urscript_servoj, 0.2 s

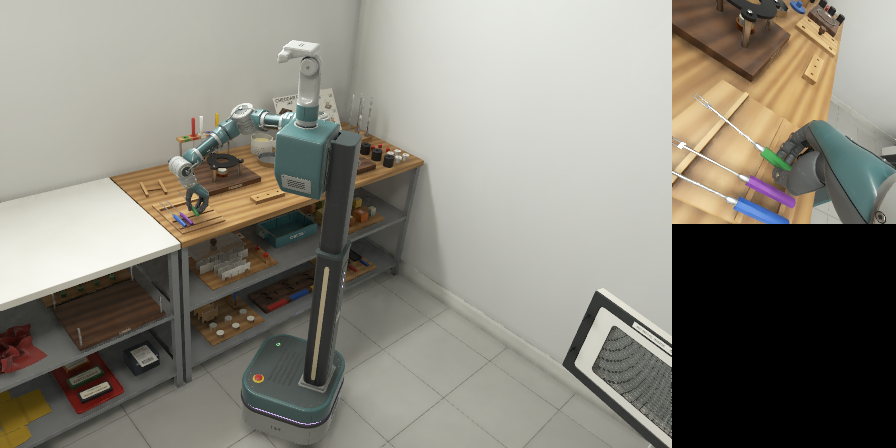R joints 80 19 -113 77 -97 88 7, 529 -87 861, 18 13 -98, -53 -83 -20, 11, tips 16 35 124, 21 62 126, 4 60 126, -13 58 122, -27 57 110. Torso joints 787. Base. Camera -475 1653 2037, 19 -83 -52, -95 -29 11
servoj([1.3930, 0.3256, -1.9697, 1.3522, -1.6874, 1.5375, 0.1221])
rq_move(226)
set_thumb([0.016, 0.035, 0.124])
set_index([0.021, 0.062, 0.126])
set_middle([0.004, 0.060, 0.126])
set_ring([-0.013, 0.058, 0.122])
set_little([-0.027, 0.057, 0.110])
set_torso([0.787])
set_base([0.000, 0.000, 0.0000])

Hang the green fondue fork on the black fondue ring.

servoj([1.4556, 0.4760, -1.9197, 1.4425, -1.6102, 1.4737, 0.1572])
rq_move(255)
set_thumb([0.015, 0.042, 0.123])
set_index([0.021, 0.056, 0.125])
set_middle([0.004, 0.058, 0.125])
set_ring([-0.013, 0.055, 0.121])
set_base([0.000, 0.000, -0.0001])
